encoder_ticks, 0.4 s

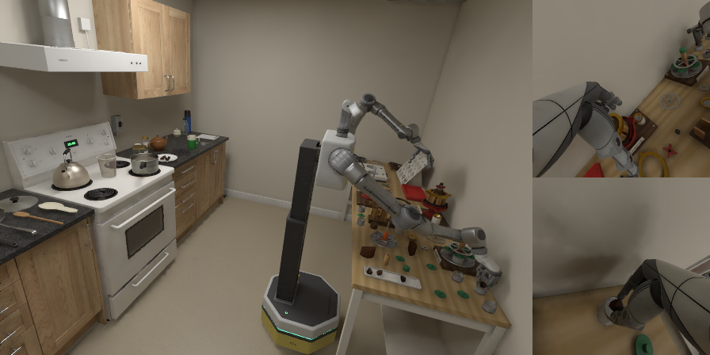R joints 55 21 -50 43 18 -68 83, 834 -289 897, 0 0 -100, 71 -71 0, 13, tips 15 30 135, 17 70 136, 7 47 74, -11 45 65. L joints -31 134 22 118 101 -25 29, 589 392 1243, 0 0 -100, -96 29 0, 104, tips 9 10 133, 25 -112 135, 7 -113 135, -11 -113 131. Torso joints 855. Base. Camera 44 -1620 1772, -22 90 -37, 96 27 9
2671,2285,1479,2532,2256,1277,2989,13,15,30,135,17,70,136,7,47,74,-11,45,65,1695,3570,2303,3393,3200,1760,2382,104,9,10,133,25,-112,135,7,-113,135,-11,-113,131,855,0,0,2048

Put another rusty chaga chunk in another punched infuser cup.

2670,2287,1480,2538,2256,1273,2988,23,14,24,134,16,79,135,7,47,76,-11,44,69,1695,3570,2303,3393,3200,1760,2382,104,9,10,133,25,-112,135,7,-113,135,-11,-113,131,855,0,0,2048
